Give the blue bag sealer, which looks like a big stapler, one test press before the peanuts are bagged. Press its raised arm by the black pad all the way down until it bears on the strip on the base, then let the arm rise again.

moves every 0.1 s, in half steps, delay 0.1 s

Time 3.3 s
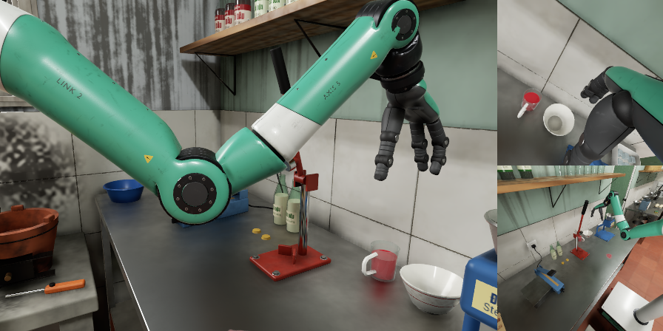C512 R576529400500600500586500551119t521486652i530630654m506630655

hold
Rt509505502i500504498m500501500
Rt546532501i502518492m500511498
Rt572569484i504529484m500528494
Rt563600459i506536476m500542485
Rt515607442i506531473m501545475
Rt480579453i504520481m501530478
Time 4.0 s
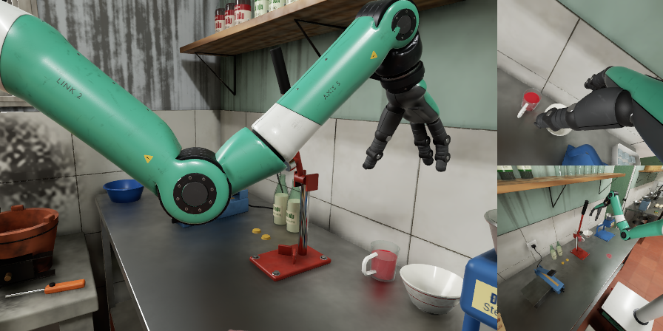C512 R576529400500600500586500551088t594549639i534656640m506658649

Rt477538477i501505494m501511490
Rt487511495i499499501m500498501
Rt495490509i492472521m499472519
Rt490473515i489431531m499408519
Rt477456514i491404523m501378476
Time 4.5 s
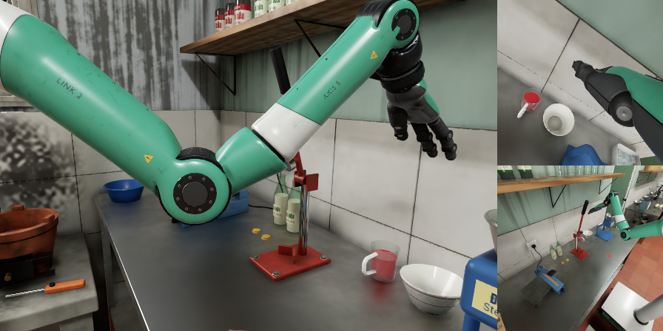C512 R576529400500600500586500551028t577623597i534664633m506678636

Rt463446500i496425507m503406448
Rt465456494m502460449
Rt476472492
Rt490490495i500496499m501498492
Rt496497496m500499495
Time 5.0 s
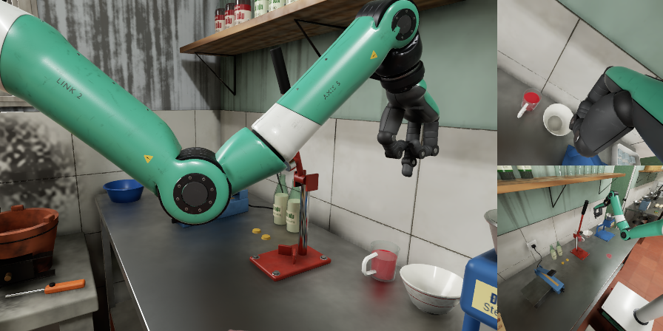C512 R576529400500600500586500551000t535559604i525568656m508555598

R487500504t498498498i501494498
R465502510500498500500i501494498m500500498
R442504517
R424504525502496499500
R412504532501496498500
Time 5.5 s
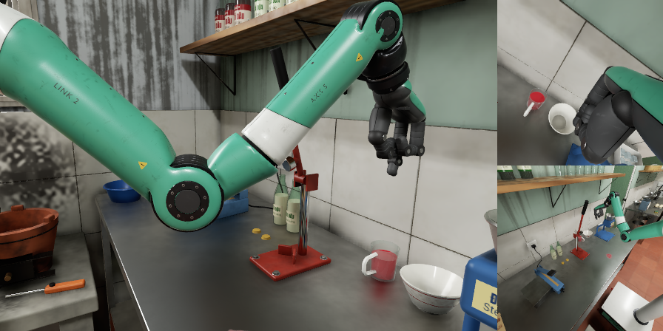C512 R569530402500600500586500552000t530555600i526560654m508555593

R404506537502496499500
R404506543502494499500
R405506545502494499500
R405506551
R408504554501496502500
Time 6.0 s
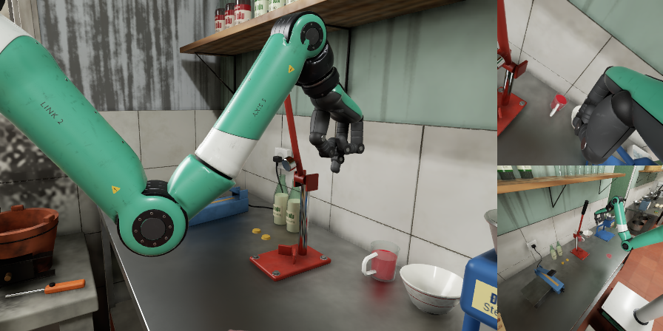C512 R543531413504600502583496555000t530555600i526560653m508555593

R409504558502494501500
R412504561502494499500
R415506565502494499500
R417506566502494499500
R420504569502494499500
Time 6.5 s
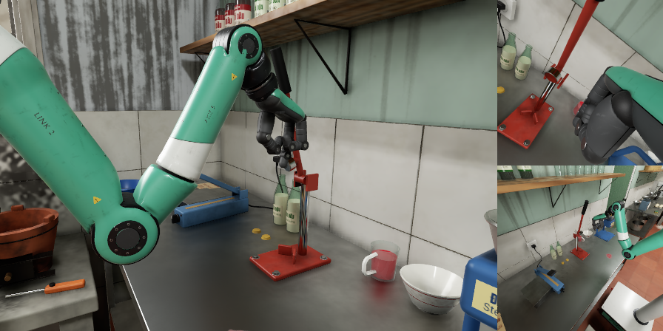C512 R519532429505600504581493559000t530555600i526560653m508555593

R421504573
R424504575502496501500
R426504576502494499500
R431504579502494499500
R433506582504494499500
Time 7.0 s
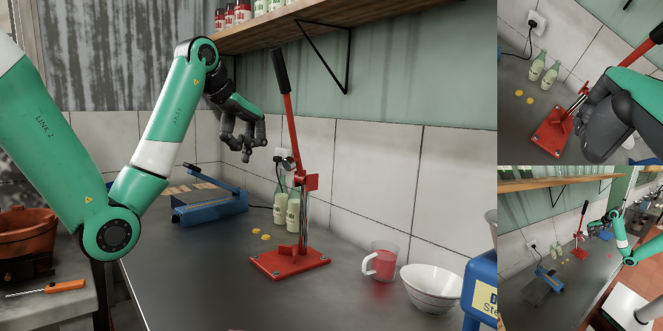C512 R497533450506600505578492562000t530555600i526560653m508555593

R435506584504494499500
R437504583503496497500
R442504586503496497500
R442506588504494499500
R445508589502494499500
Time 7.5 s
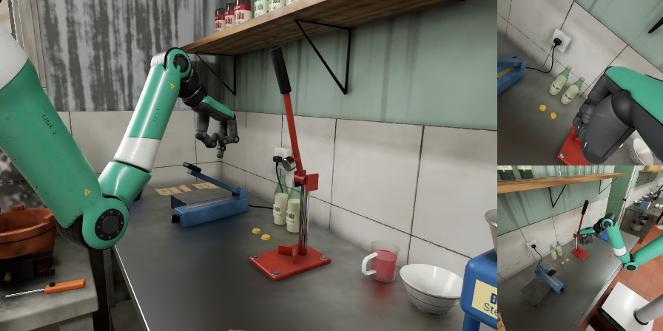C512 R480535473509599507575489565000t530555600i526560653m508555593

R447506591502494499500
R450506592504496499500
R452508593503496497500
R453508595503494497500
R457508594504494499500
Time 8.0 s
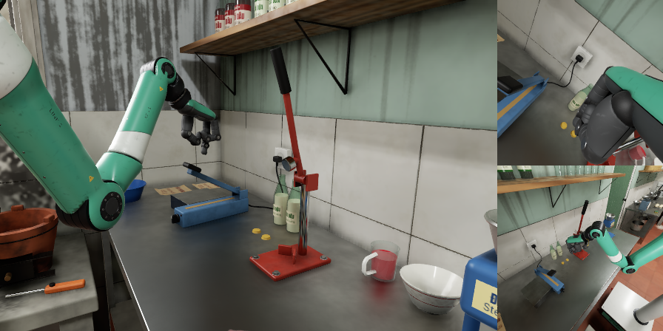C512 R466537499510599508572487568000t530555600i526560653m508555593

R459510595506494498500
R462510597
R466510589504496499500
R472510581503494497500
R478508567
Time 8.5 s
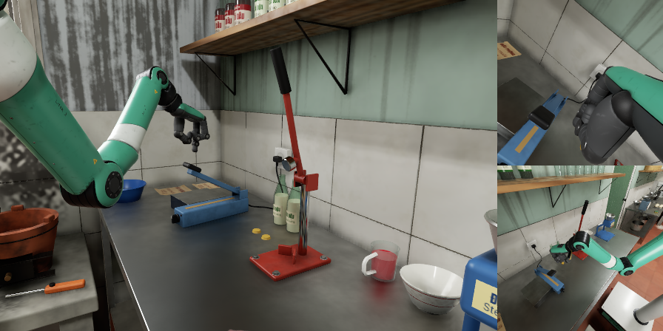C512 R454540525511599511568485571000t530555600i526560653m508555593

R486506550504498499500
R492504529
R499502511
hold
hold
